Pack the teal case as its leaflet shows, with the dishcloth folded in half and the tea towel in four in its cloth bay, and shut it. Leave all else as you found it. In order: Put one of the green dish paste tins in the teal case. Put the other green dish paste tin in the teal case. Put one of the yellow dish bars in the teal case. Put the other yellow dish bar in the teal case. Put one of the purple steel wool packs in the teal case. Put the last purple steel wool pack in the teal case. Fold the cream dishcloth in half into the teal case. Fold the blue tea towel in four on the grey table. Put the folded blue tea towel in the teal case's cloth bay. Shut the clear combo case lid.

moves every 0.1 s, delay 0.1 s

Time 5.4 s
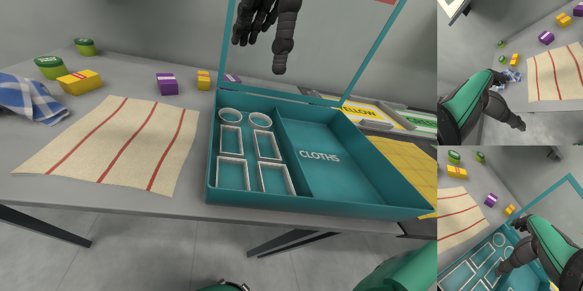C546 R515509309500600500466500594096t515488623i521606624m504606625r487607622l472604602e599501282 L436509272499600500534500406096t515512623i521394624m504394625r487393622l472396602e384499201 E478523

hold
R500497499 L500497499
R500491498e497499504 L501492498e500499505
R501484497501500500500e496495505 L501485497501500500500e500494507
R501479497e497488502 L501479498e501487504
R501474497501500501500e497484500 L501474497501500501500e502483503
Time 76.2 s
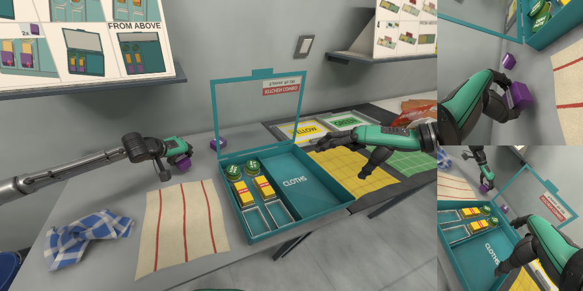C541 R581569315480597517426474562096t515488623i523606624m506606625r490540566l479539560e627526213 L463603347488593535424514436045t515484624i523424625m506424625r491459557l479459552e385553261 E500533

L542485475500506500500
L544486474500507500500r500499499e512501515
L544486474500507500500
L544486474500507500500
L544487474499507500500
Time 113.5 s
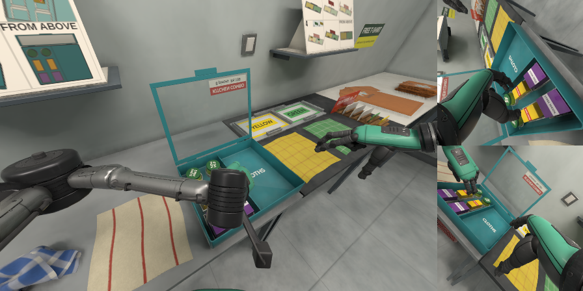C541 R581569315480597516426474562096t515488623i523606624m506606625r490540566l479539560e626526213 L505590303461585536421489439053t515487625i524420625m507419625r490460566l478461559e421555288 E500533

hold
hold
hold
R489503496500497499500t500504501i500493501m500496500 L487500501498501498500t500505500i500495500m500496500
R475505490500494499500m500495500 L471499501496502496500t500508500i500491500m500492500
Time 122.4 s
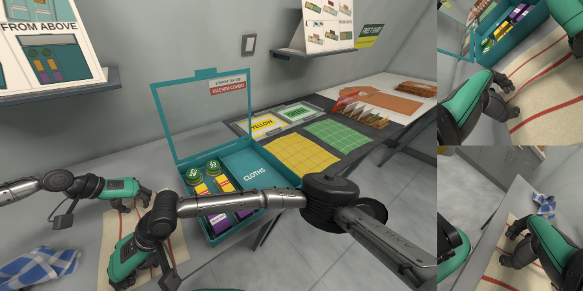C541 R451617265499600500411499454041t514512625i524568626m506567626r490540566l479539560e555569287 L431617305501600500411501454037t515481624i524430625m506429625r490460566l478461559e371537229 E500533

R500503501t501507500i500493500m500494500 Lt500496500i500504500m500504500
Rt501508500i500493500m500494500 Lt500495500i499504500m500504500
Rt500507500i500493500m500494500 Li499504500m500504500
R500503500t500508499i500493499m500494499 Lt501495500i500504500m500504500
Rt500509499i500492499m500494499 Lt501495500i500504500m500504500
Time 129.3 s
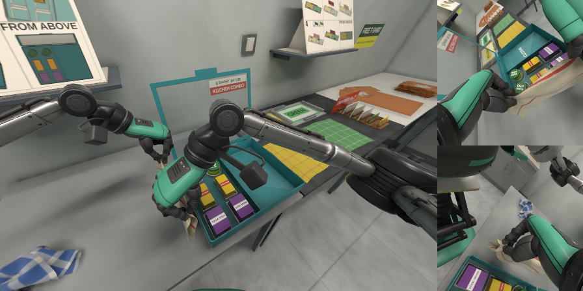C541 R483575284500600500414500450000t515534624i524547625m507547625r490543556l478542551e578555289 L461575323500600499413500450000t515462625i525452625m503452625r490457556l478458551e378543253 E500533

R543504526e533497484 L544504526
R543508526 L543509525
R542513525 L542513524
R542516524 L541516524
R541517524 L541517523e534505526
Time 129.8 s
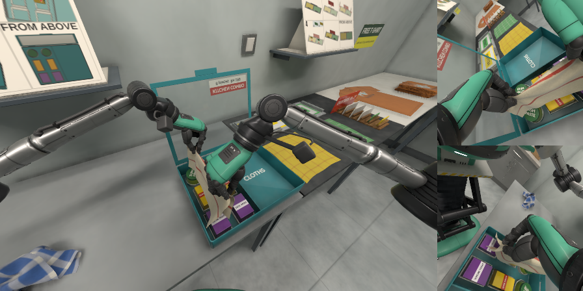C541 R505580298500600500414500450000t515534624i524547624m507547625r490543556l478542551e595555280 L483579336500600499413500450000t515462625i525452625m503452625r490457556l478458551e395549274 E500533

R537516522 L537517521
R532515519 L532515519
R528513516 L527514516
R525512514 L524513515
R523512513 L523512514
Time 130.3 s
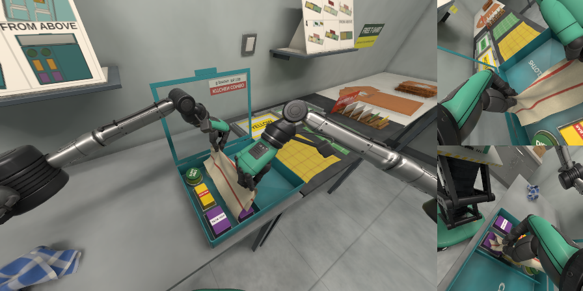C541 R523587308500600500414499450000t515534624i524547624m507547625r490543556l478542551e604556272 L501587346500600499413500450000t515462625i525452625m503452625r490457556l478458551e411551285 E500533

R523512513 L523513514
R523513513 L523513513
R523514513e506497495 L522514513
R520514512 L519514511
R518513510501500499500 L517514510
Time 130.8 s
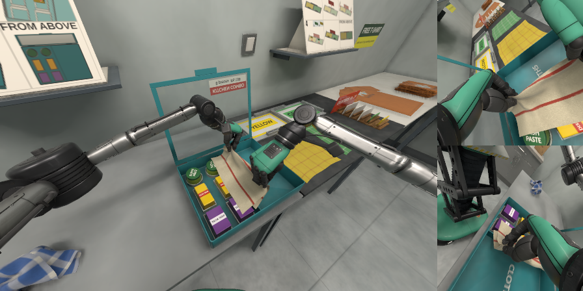C541 R535594315500600500414499450000t515534624i524547624m507547625r490543556l478542551e607556268 L513594353500600500413500450000t515462625i525451625m503452625r490457556l478458551e425553290 E500533

R516514509 L515515509
R515515509 L515515508
R514516508 L514516508
R514516507 L514515508
R514516508 L514515508
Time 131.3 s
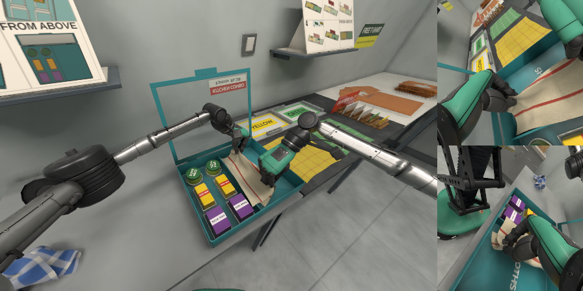C541 R543602320500600500414500450000t515534624i524547624m507547625r490543556l478542551e608557267 L521602358500600500413500450000t515462625i525451625m503452625r490457556l478458551e435555291 E500533

R514515508 L515515508
R514516508 L515516508
R514516508 L514516507
R513515508 L513515507
R511512506 L511512506e521495500
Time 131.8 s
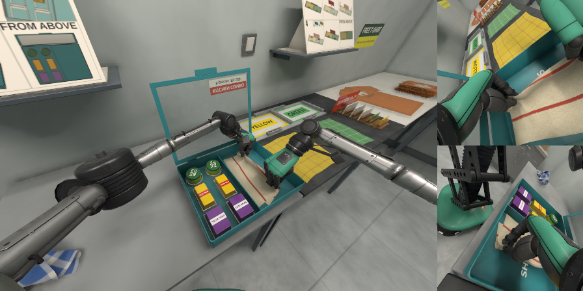C541 R550611324500600500414500450000t515534624i524547624m507547625r490543556l478542551e607559267 L528610362500600500413500450000t515462625i525451625m503452625r490457556l478458551e447557291 E500533

R507507504 L507507504
hold
hold
hold
hold
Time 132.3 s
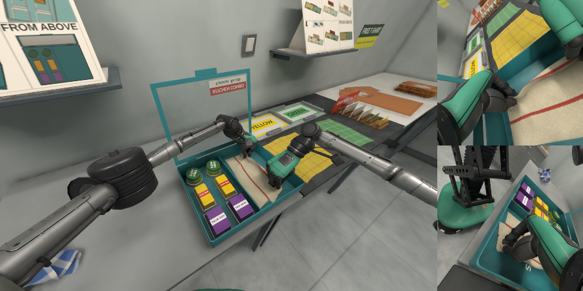C541 R553613326500600500414500450000t515534624i524547624m507547625r490543556l478542551e606560267 L531613364500600500414500450000t515462625i525451625m503452625r490457556l478458551e453556291 E500533

hold
Rt502520493i497493497m498492495r500500501 Lt502477491i496509496m502507495r500500501l500500501
Rt501510496i499503500m499503498r500499502l501499503 Lt501490495i499497500m502498498r500502503l501502502
Rt500499499i500510500m500514500r500499505l501498507 Lt500505499i501488501m502487500r500501505l500501504
Rt500494500i501517501m501518500r500498505l500498505 Lt500511500i499490499m501485501r500501505l500502505
Rt500491501i500518500m501515501 Lt499514501i499486499m501485501r500501504
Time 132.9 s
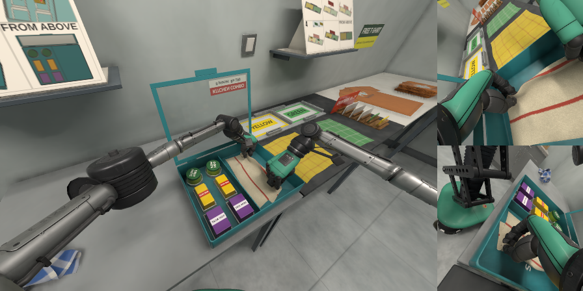C541 R553613326500600500414500450001t515536623i523551625m506552624r490542558l479540554e606560267 L531613364500600500414500450000t516460624i524446626m505447624r490459559l478460553e453556291 E500533

Rt500494501i500510500m500507500r500500502l500500502 Lt500508500i499492499m500493500r500500502l500500502
Rr500500502 Lt500502500i500496500m500498500r500500502l501500502
Ri500499500m500499500 Lm500501500r500500502
Rt500501500r500500502l501500501 Lr500500502l501500502
Lr500500502
Rr500500502 Ll500500501
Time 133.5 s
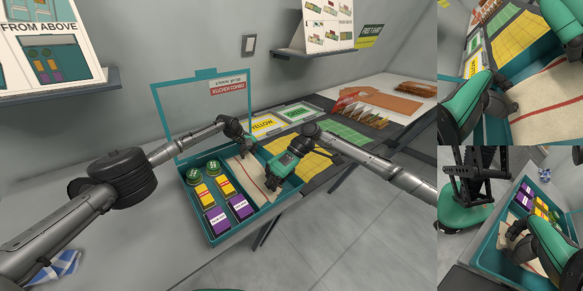C541 R553613326500600500414500450022t515528624i524566625m506565625r490541564l479539559e606560267 L531613364500600500414500450022t515472625i524434625m506435625r490459565l479461559e453556291 E500533

Rl500500501 Lr500501501
Rr500499501
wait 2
R505492503 L503494501
R510484505499500502500 L505489503
R510480505496500506500 L506484503e506485504
R505482502494500510500 L504483502e503482505
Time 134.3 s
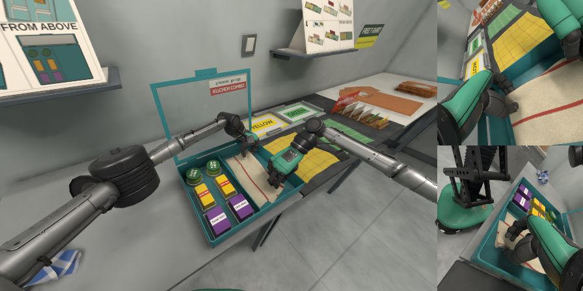C541 R555609327498600499414498450022t515529624i524566625m506565625r490540566l479539560e607559267 L532611365500600500414500450022t515472625i524435625m506435625r490460566l478461559e455555291 E500533

R496488497493500511500 L502478502e499482505
R489496491493500510500 L501474501e496485504
R484503486494500509500 L500474500e496487504
R483504486496500508500 L500476499e496487503
R485505487496500507500 L500482499e497487503
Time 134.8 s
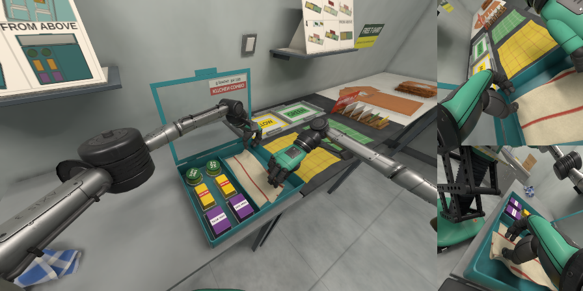C541 R551606323480597488416477451022t515529624i524565625m506565625r490540566l479539560e606560267 L533599365500600500414500450022t515472625i524435625m506435625r490460566l478461559e454547293 E500533

R487504488496500506500 L500487500e499490502
R491503493498500504500 L500494500
L500497500
hold
hold
R499504498
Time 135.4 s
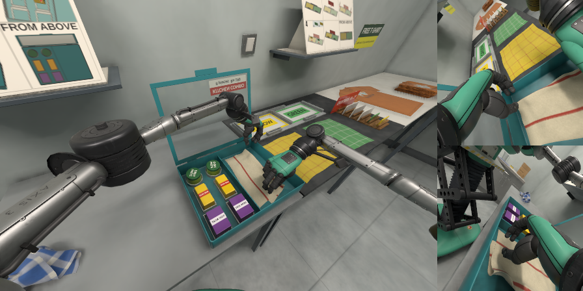C541 R546607319473595485418469452022t515529624i524565625m506565625r490540566l479539560e606563265 L533594365500600500414500450022t515472625i524435625m506435625r490460566l478461559e453543294 E500533

R497509497499501500500
R496512497
R496510497
R498506498
R499502499
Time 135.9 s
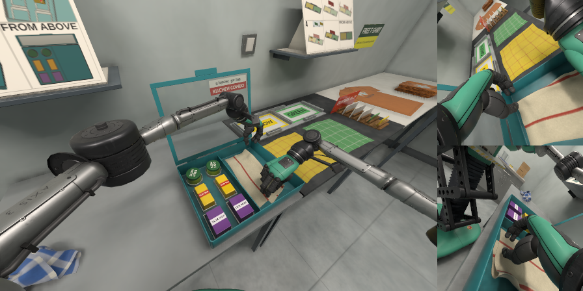C541 R544612318473595484418469453022t515529624i524565625m506565625r490540566l479539560e605565265 L533595365500600500414500450022t515472625i524435625m506435625r490460566l478461559e453543294 E500533

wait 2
R500500500
R500502500
R500503500
R500504500501499501500
R500505500
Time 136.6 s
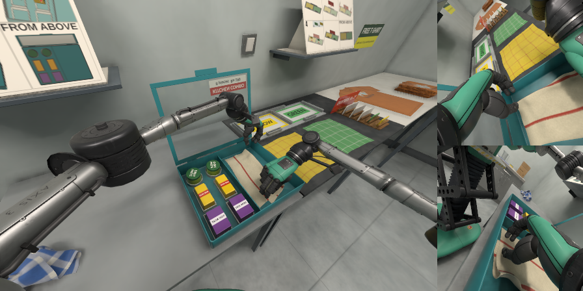C541 R544613318473595484418469453022t515529624i524565625m506565625r490540566l479539560e605565265 L533595365500600500414500450022t515472625i524435625m506435625r490460566l478461559e453543294 E500533

R500500500500500500500
Rt499498500
hold
Rt499498500
Rt499497501
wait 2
R503500502
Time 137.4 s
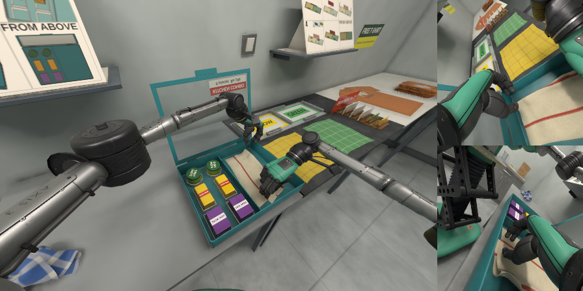C541 R544613318473595484418469452022t515529624i524565625m506565625r490540566l479539560e605565265 L533595365500600500414500450022t515472625i524435625m506435625r490460566l478461559e453543294 E500533

R508500504
R512500506t500497501
R513500507
R512499507
R511497506
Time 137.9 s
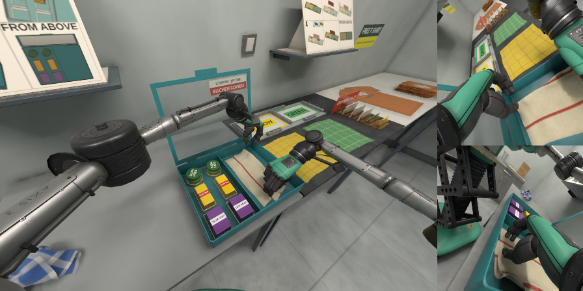C541 R548613321473595484418469452022t515528625i524565625m506565625r490540566l479539560e605565266 L533595365500600500414500450022t515472625i524435625m506435625r490460566l478461559e453543294 E500533

R509490505501499499500t501498500
R506481503501499498500
R502472501503500495500t500502499
R499466499505500491500
R499466499506500490500
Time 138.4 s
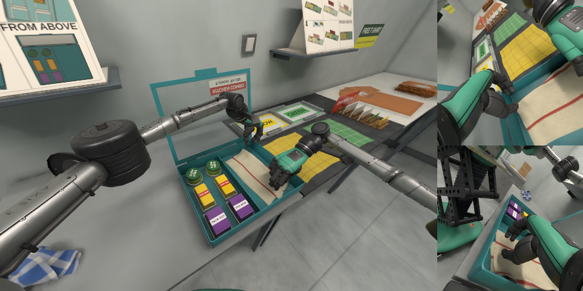C541 R552606323476596486417472451024t515527625i524565625m506565625r490540566l479539560e606562266 L533595365500600500414500450022t515472625i524435625m506435625r490460566l478461559e453543294 E500533

R499472499505500492500
R499482499503500495500
R499492500
R500498500
hold
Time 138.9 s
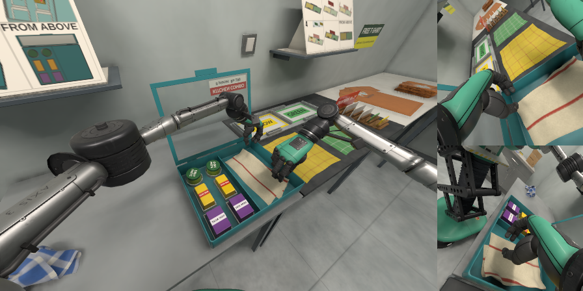C541 R552594323488599494415486450022t515528624i524565625m506565625r490540566l479539560e609557266 L533595365500600500414500450022t515472625i524435625m506435625r490460566l478461559e453543294 E500533

hold
R495503496499500501500e501499499
R488508490498500504500e502502496
R483512486497501506500
R480515484496501507500
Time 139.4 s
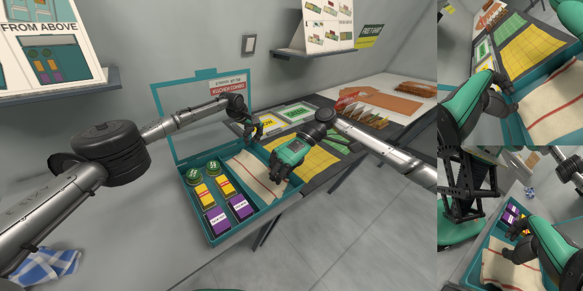C541 R549597320485598491415482450022t515528624i524565625m506565625r490540566l479539560e609557265 L533595365500600500414500450022t515472625i524435625m506435625r490460566l478461559e453543294 E500533

R479516483495500507500
R480516483496500507500
R484515487497500505500
R490514491498500503500
R494514495499500502500
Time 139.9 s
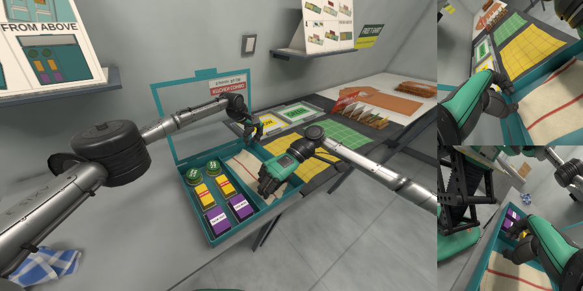C541 R539605312475596485417470452022t515528624i524565625m506565625r490540566l479539560e609563262 L533595365500600500413500450022t515472625i524435625m506435625r490460566l478461559e453543294 E500533

R496515497
R498514497
R498513498
R499510499
hold
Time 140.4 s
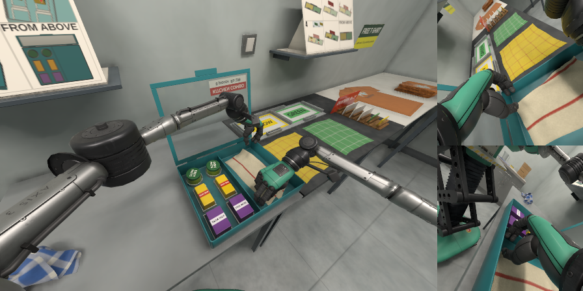C541 R538612311473595484418469452022t515528624i524565625m506565625r490540566l479539560e608566261 L533595365500600500414500450022t515472625i524435625m506435625r490460566l478461559e453543294 E500533

hold
Rm500502501
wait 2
R499500499
R499501499m500503500
R500500500
R500499500m500504501
hold
R499499499
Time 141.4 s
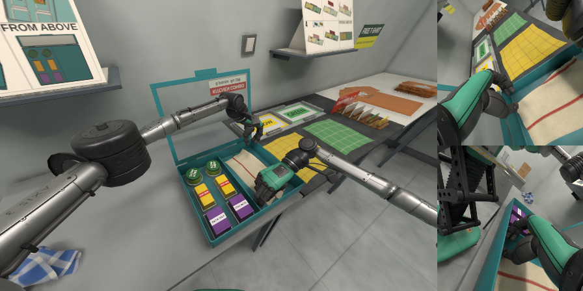C541 R538613311473595484418469452022t515528624i524565625m506565625r490540566l479539560e607566261 L533595365500600500414500450022t515472625i524435625m506435625r490460566l478461559e453543294 E500533

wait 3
R503500502
R507500504m501504501
R509500505m500501501
R510500505m500498500
R510500505
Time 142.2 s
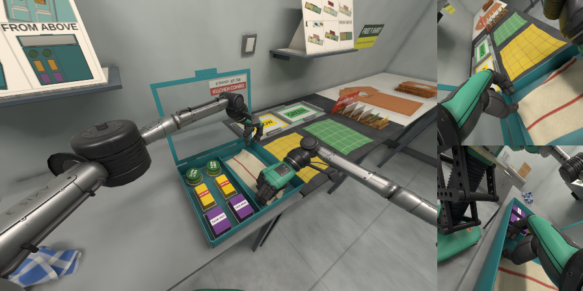C541 R540613312473595484418469452024t515528624i524565625m507568626r490540566l479539560e607566261 L533595365500600500414500450022t515472625i524435625m506435625r490460566l478461559e453543294 E500533

R509499506
R509500506
R509500505
hold
hold
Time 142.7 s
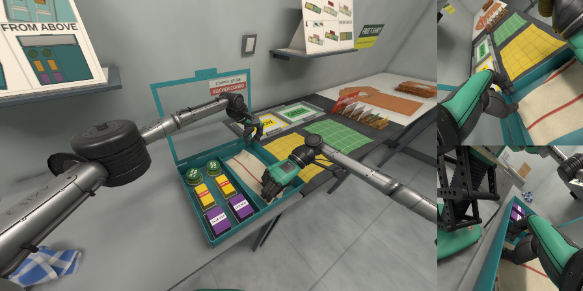C541 R545613315473595484418469452022t515528624i524565625m506566626r490540566l479539560e607565262 L533595365500600500414500450022t515472625i524435625m506435625r490460566l478461559e453543294 E500533

hold
R498496499498500504500
R495494497495500508500
R492495495494500509500
R489499493495500508500
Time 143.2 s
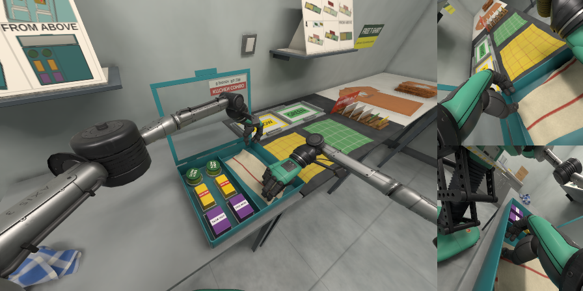C541 R545611315468593481420463453022t515528624i524565625m506566626r490540566l479539560e607566262 L533595365500600500414500450022t515472625i524435625m506435625r490460566l478461559e453543294 E500533

R487501492496500507500
R488503493497500505500
R492502496
R497501498
hold
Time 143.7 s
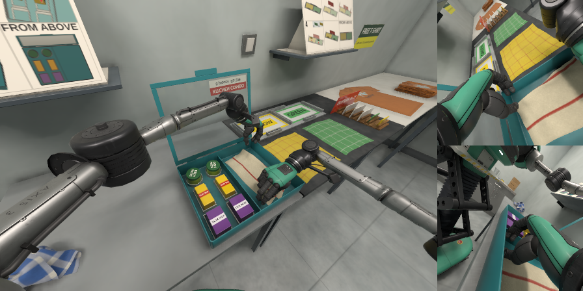C541 R539612311459588476424452456022t515528624i524565625m506566626r490540566l479539560e605569262 L533595365500600500414500450022t515472625i524435625m506435625r490460566l478461559e453543294 E500533

hold
hold
R500501500
R500503500
R499505499501500499500
R499505499
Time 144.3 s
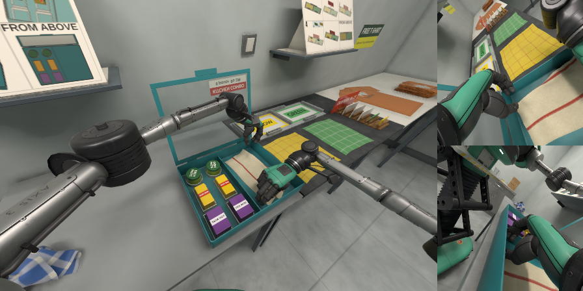C541 R539613311459588476424452456022t515528624i524565625m506566626r490540566l479539560e605570262 L533595365500600500414500450022t515472625i524435625m506435625r490460566l478461559e453543294 E500533

R500499500500500500500
Rt500498501
R500499500500500500500
hold
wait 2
R504500502
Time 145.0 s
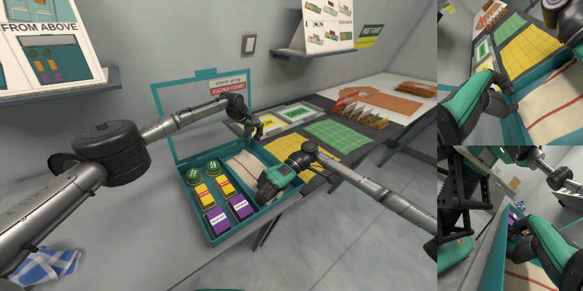C541 R539613311459588476424453456022t515529624i524565625m506566626r490540566l479539560e605570262 L533595365500600500414500450022t515472625i524435625m506435625r490460566l478461559e453543294 E500533

R507500504
R509500505t500498500
R509500505
R509500506
R509500506
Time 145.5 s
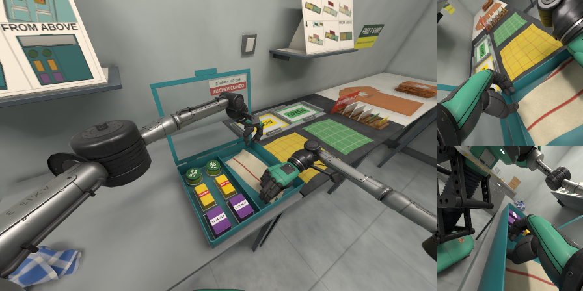C541 R542613313459588476424453456022t515529624i524565625m506566626r490540566l479539560e605569262 L533595365500600500414500450022t515472625i524435625m506435625r490460566l478461559e453543294 E500533

R509500505
R509499505t500497500
R506500503
R502500501t501498501
hold
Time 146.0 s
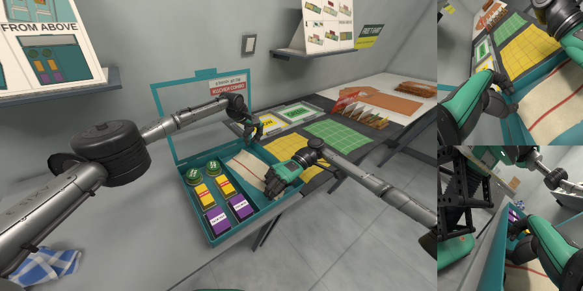C541 R546613316459588476424453456023t515528624i524565625m506566626r490540566l479539560e604569263 L533595365500600500414500450022t515472625i524435625m506435625r490460566l478461559e453543294 E500533

hold
R501495500
R502491502t500498500
R506491506t500499500
R508495508t499501500
R508501508
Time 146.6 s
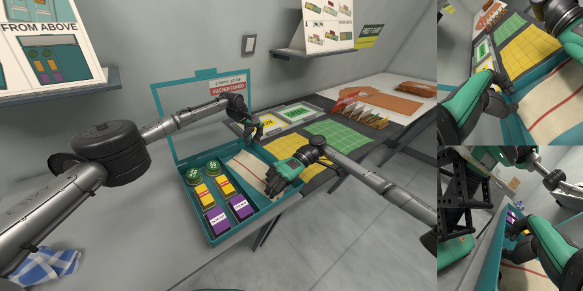C541 R547610317459588476424453456024t515527625i524565625m506566626r490540566l479539560e604568264 L533595365500600500414500450022t515472625i524435625m506435625r490460566l478461559e453543294 E500533

R506505505
R503505502500500499500
hold
hold
hold
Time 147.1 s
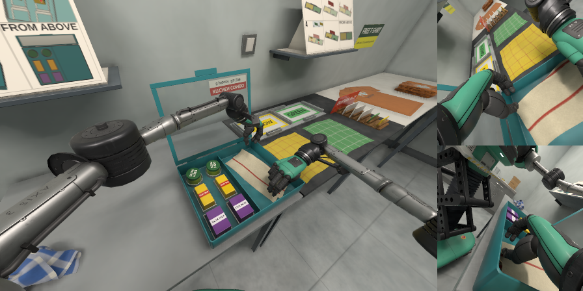C541 R550612319460588476423453456023t515528625i524565625m506566626r490540566l479539560e603568266 L533595365500600500414500450022t515472625i524435625m506435625r490460566l478461559e453543294 E500533

R500501500
R499503500
R499504500
R500504500
R500499500
Rt500499500
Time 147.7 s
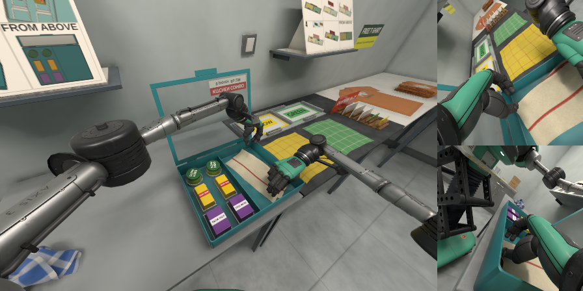C541 R550613319460589477423453456021t515529625i524565625m506566626r490540566l479539560e602568266 L533595365500600500414500450022t515472625i524435625m506435625r490460566l478461559e453543294 E500533

Rt500498500
Rt500499500
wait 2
R498501499500499501500
R495501497
R491501495500500501500
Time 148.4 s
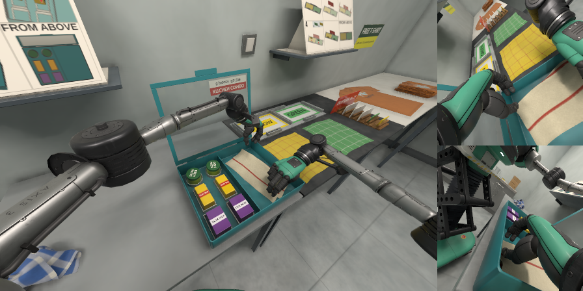C541 R550612319460588476424453455022t515528625i524565625m506566626r490540566l479539560e602568266 L533595365500600500414500450022t515472625i524435625m506435625r490460566l478461559e453543294 E500533

R488500494
R487500493
R487500493
R487500494
R487500493
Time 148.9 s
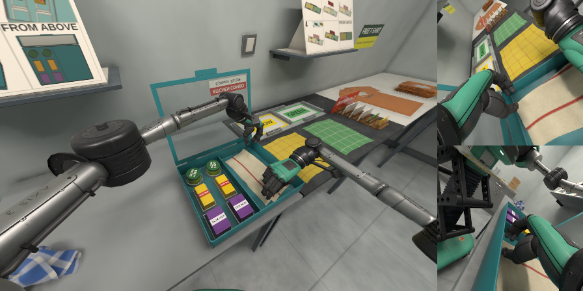C541 R544613316459588476424453455022t515529624i524565625m506566626r490540566l479539560e603570264 L533595365500600500414500450022t515472625i524435625m506435625r490460566l478461559e453543294 E500533

R487498494t501499500
R489495495
R494488497501500500500
R499480499502500498500
R505474503504500493500t499500500
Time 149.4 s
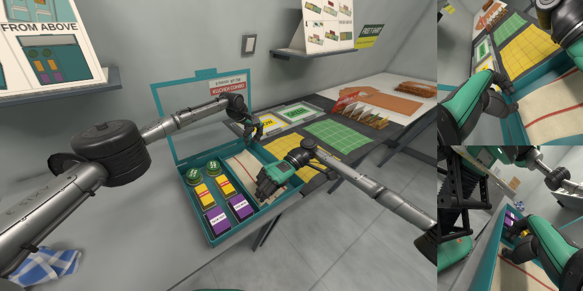C541 R538611314459588477424453455023t516528624i524565625m506566626r490540566l479539560e603570263 L533595365500600500414500450022t515472625i524435625m506435625r490460566l478461559e453543294 E500533

R508471505507500489500
R510471506508500486500e511478503
R510472505508500486500
R508477504506500489500
R505484503504500492500
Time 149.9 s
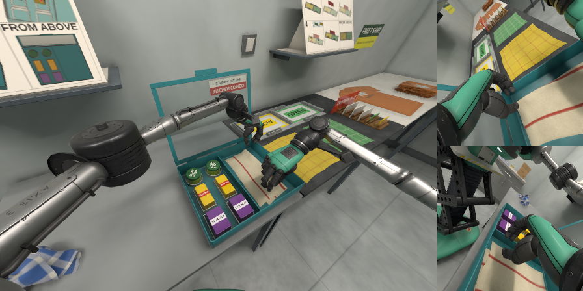C541 R543597316477597487417474451023t515528624i524565625m506566626r490540566l479539560e608561264 L533595365500600500413500450022t515472625i524435625m506435625r490460566l478461559e453543294 E500533

R503492502502500496500
hold
hold
hold
L500491500
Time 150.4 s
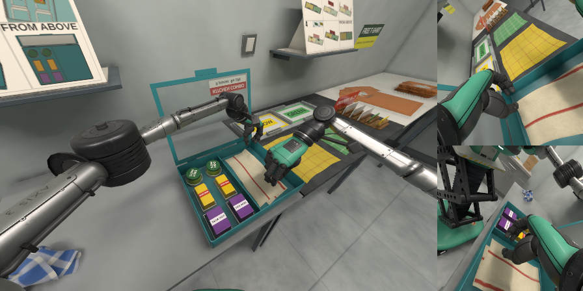C541 R545593317484598491415482450023t515528624i524565625m506566626r490540566l479539560e609559265 L533595365500600500414500450022t515472625i524435625m506435625r490460566l478461559e453543294 E500533

L500482500
L500480499
L500484499
L500491500
hold
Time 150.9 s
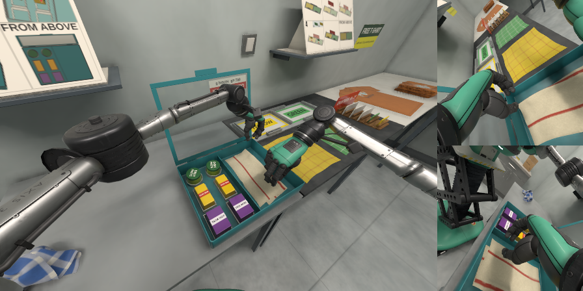C541 R545593317484598491415482450023t515528624i524565625m506566626r490540566l479539560e609559265 L533588365500600500413500450022t515472625i524435625m506435625r490460566l478461559e452540294 E500533

hold
B499500501
B494501508
B483503520
B471504535
